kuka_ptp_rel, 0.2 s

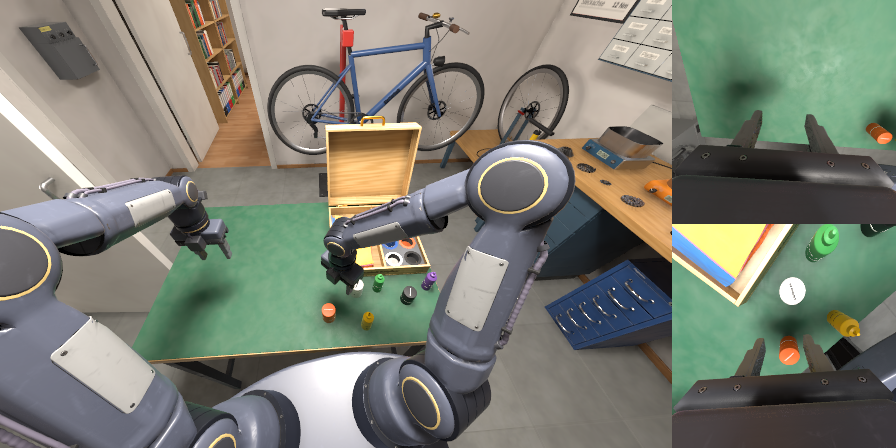R joints -13 27 13 122 -35 45 107, 350 -95 987, 1 0 -100, -80 -59 0, 51. L joints -21 24 -24 96 -12 62 -4, 467 240 1073, 0 1 -100, -15 -99 -1, 58. Torso joints 585. Base. Head -12 48. Camera 50 -16 1597, 65 -14 -74, -21 -98 0

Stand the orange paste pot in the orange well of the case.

R: PTP_REL {A1 -4.50, A2 2.20, A3 -0.32, A4 1.95, A5 -1.22, A6 -2.45, A7 6.35}
